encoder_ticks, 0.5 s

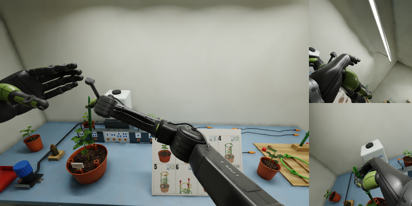R joints 84 3 -68 63 24 -54 127, 722 101 1183, 52 74 -42, 82 -58 -2, 7, tips 15 36 123, 21 59 125, 3 58 124, -10 40 66, -21 39 60. L joints 52 16 2 117 92 -67 66, 401 77 1380, -33 -94 7, -90 29 -34, 96, tips 15 12 123, 21 -106 124, 4 -106 125, -13 -107 122, -28 -104 102. Torso joints 449. Base. Head -18 25. Camera 112 -27 1451, 86 -28 -43, -31 -95 0
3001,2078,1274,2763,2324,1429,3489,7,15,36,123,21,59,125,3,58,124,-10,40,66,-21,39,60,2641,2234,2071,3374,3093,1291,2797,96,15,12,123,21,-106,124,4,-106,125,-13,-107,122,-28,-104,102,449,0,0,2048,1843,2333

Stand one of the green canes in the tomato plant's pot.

3009,2038,1277,2707,2327,1450,3473,0,15,40,122,21,58,125,4,54,123,-10,40,66,-21,39,60,2642,2234,2071,3374,3092,1291,2797,96,15,12,123,21,-106,124,4,-106,125,-13,-107,122,-28,-104,102,449,0,0,2048,1843,2333
